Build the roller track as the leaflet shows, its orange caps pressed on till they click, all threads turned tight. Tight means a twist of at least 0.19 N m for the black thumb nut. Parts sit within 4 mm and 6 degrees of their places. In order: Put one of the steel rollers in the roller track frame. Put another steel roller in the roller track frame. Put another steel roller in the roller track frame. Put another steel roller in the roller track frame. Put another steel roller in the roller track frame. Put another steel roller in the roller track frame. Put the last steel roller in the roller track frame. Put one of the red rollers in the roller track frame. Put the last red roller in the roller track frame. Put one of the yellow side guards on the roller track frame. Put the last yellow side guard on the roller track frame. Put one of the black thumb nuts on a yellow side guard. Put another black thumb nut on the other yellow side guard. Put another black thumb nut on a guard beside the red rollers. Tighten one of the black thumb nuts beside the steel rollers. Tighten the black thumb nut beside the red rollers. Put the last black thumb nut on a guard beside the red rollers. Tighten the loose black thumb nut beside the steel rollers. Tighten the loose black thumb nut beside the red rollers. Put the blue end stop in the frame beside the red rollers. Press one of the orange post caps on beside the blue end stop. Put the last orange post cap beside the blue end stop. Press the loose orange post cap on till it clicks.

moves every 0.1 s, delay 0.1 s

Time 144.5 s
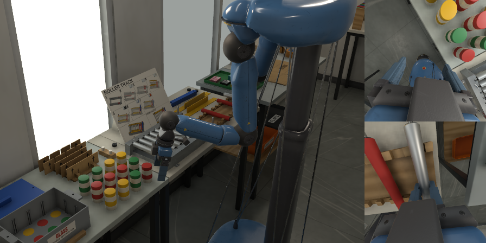C528 R601762816500600500560500580024e606691736 L483738586483599497484500599094e569702601

R475461466
R467468457
R463477453
R462485451
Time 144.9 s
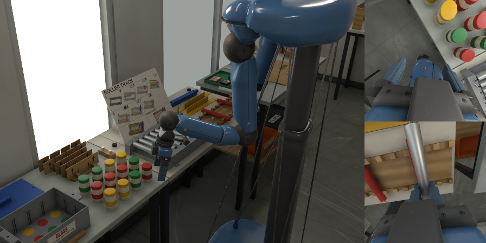C528 R588748799500600501560499580024e603698721 L483738586483599497484500599094e569702601

R461489450
R461493450
R460495450
R460496449
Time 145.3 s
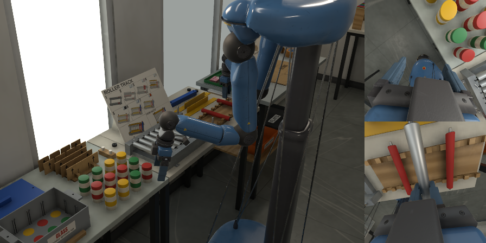C528 R570744778500600501560499580024e602701706 L483738586483599497484500599094e569702601

R460497449
R460498449
R460498449
R460498449
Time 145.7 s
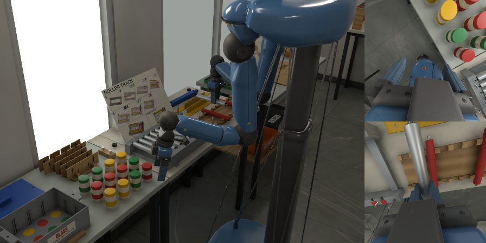C528 R551743756500600501560499580024e603702698 L483738586483599497484500599094e569702601

R460498450
R460499450
R460501449
R460503449
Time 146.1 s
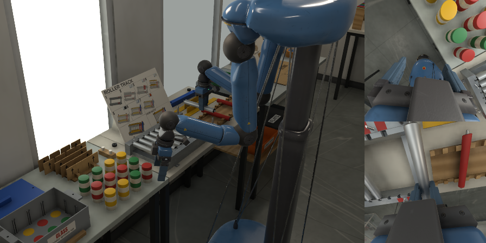C528 R534742735500600501560499580024e601702696 L483738586483599497484500599094e569702601

R460506450
R460511451
R464516454
R474521466
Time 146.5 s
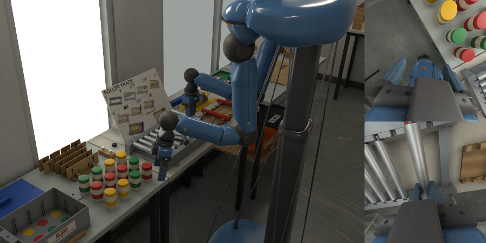C528 R516747714500600501560499580024e593701696 L483738586483599497484500599094e569702601

R484522480
R493515492
R498505498
R500500500500500500500
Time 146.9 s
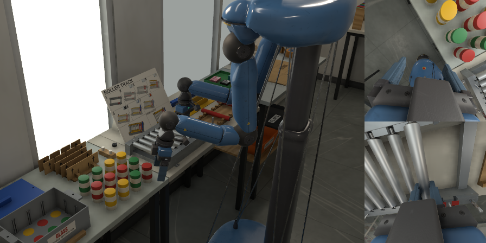C528 R512754709500600500560500580024e591701695 L483738586483599497484500599094e569702601

hold
R499501500
R499508500
R500515500
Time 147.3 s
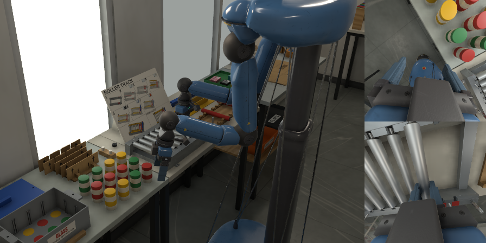C528 R512755709500600500560500580024e590701695 L483738586483599497484500599094e569702601

R501516500
R501513500
hold
R500501499
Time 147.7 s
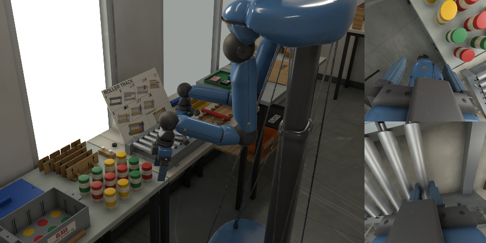C528 R512761709500600500560500580024e591701695 L483738586483599497484500599094e569702601

hold
hold
R500500500500500500510
R500500500500500500509
hold
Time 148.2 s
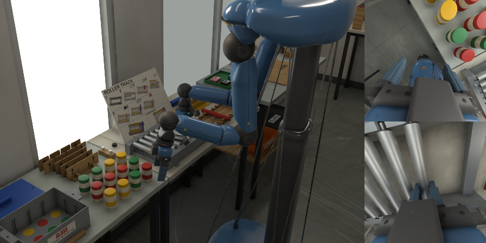C528 R512761709500600500560500580024e591701695 L483738586483599497484500599094e569702601

hold
hold
hold
hold
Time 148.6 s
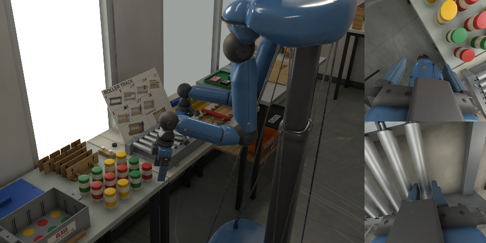C528 R512761709500600500560500580033e591701695 L483738586483599497484500599094e569702601

hold
hold
R501485501
R505472505
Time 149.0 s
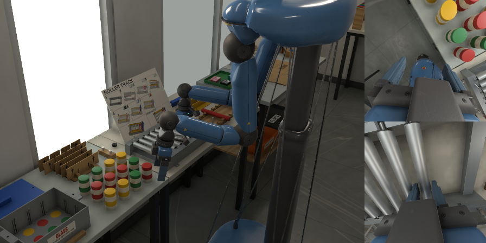C528 R512759709500600500560500580033e591701695 L483738586483599497484500599094e569702601

R516473519
R529481534
R538489544
R541495548
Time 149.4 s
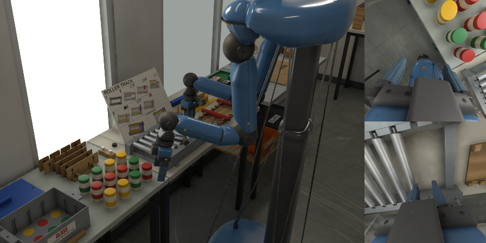C528 R524750722500600500560500580033e598702696 L483738586483599497484500599094e569702601

R542499549
R542502550
R541503549
R542503549
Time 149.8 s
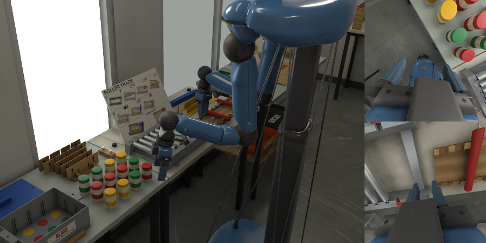C528 R543750743500600500560501580033e605703695 L483738586483599497484500599094e569702601

R542503550
R541504548
R533503540
R524502529
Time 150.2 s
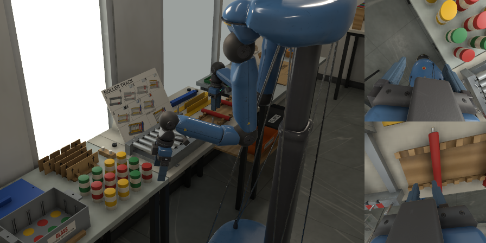C528 R560751762500600500560501580033e605703697 L483738586483599497484500599094e569702601

R513501515
hold
hold
hold
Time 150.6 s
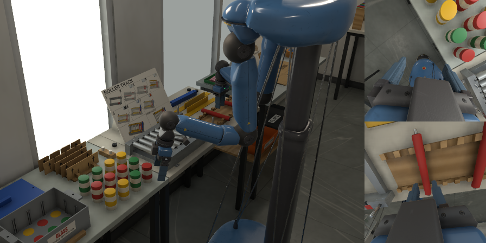C528 R564751766500600500560500580033e605703698 L483738586483599497484500599094e569702601

R500510500
R501522500
R501528499
R501529499
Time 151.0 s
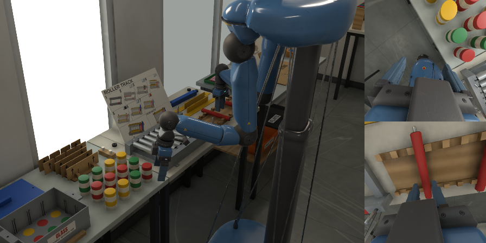C528 R564759766500600500560500580033e606703698 L483738586483599497484500599094e569702601

R501525499
R501519499
R500510500
hold
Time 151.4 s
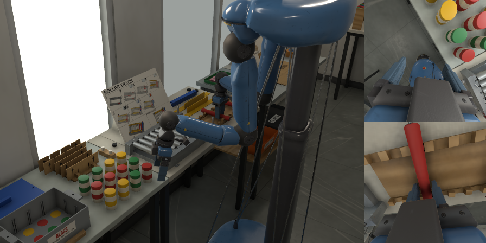C528 R564768765500600500560500580033e606703697 L483738586483599497484500599094e569702601

R500499500
R500499500500500500467
hold
R500500500
hold
